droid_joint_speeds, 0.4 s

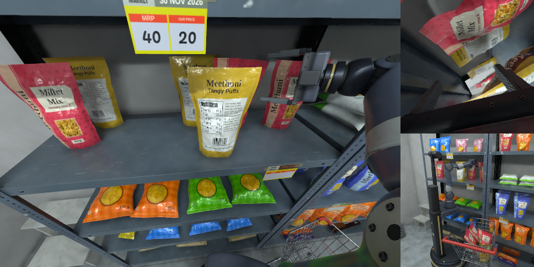R joints 22 7 70 80 91 26, 470 73 1504, 38 91 -17, -27 -6 -96, 105. Torso joints 577. Base. Head 13 38. Camera 25 173 1616, 77 18 -61, 23 -97 0

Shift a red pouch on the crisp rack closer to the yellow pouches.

[-0.26, 0.24, -0.36, -0.31, -0.24, 0.46, 0.04, 0.000, 0.000, 0.000, 0.000, 0.00, 0.00]
